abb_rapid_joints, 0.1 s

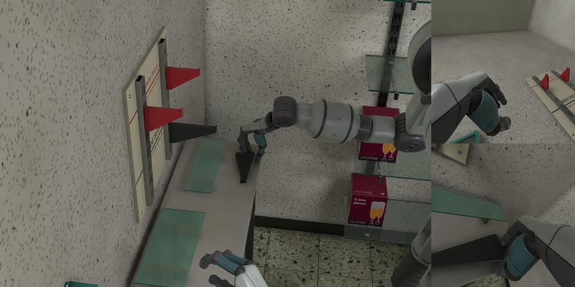R joints 5 31 -1 111 4 -78 47, 563 -446 24, 2 -2 -100, 81 -59 3, 41, tips 21 27 153, 30 89 154, 6 87 154. L joints -2 18 32 110 126 -48 -84, 549 417 302, 85 -47 -25, -21 13 -97, 31, tips 22 -32 153, 30 -83 155, 6 -84 154. Torso joints 563. Base. Camera 383 1303 1256, 15 -81 -56, -98 -18 0
T_ROB_R: MoveAbsJ [5.0,31.0,-0.8,110.6,3.6,-77.9,46.9], vmax, fine, tool0;
T_ROB_R: g_MoveTo 40.7;
T_ROB_R: Set_thumb [20.8,27.3,153.2];
T_ROB_R: Set_index [30.0,89.4,154.4];
T_ROB_R: Set_middle [6.1,87.5,154.0];
T_ROB_L: MoveAbsJ [-2.4,18.4,31.6,110.3,126.0,-48.0,-84.3], vmax, fine, tool0;
T_ROB_L: g_MoveTo 30.5;
T_ROB_L: Set_thumb [21.5,-32.5,152.7];
T_ROB_L: Set_index [29.7,-83.2,154.7];
T_ROB_L: Set_middle [6.0,-83.6,154.1];
Set_torso [563.3];
Set_base [0.0,0.0,0.0];

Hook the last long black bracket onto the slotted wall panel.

T_ROB_R: g_MoveTo 44.4;
T_ROB_R: Set_thumb [21.3,25.4,153.2];
T_ROB_R: Set_index [30.0,89.7,154.8];
T_ROB_R: Set_middle [6.1,89.9,154.0];
T_ROB_L: g_MoveTo 30.9;
T_ROB_L: Set_thumb [21.6,-32.2,152.8];
T_ROB_L: Set_index [29.7,-83.1,154.5];
T_ROB_L: Set_middle [6.0,-83.8,154.1];
Set_base [0.1,0.0,0.0];
